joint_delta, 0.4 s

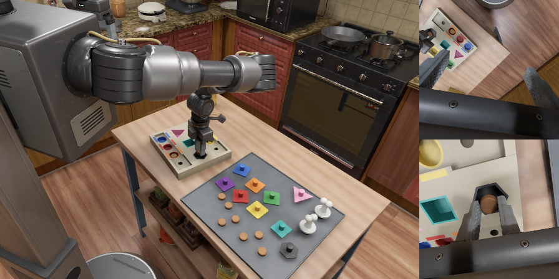R joints 74 36 -111 102 -62 -18 9, 439 -266 64, -1 0 -100, -58 -81 0, 26. L joints 136 5 -92 125 -61 37 -141, 315 15 490, 0 0 -100, 0 100 0, 110. Torso joints 914. Base. Camera -353 -615 832, 72 28 -64, 38 -92 2

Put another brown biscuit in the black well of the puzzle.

R493494485483522499488498 L500500500500500499500500 B500500500
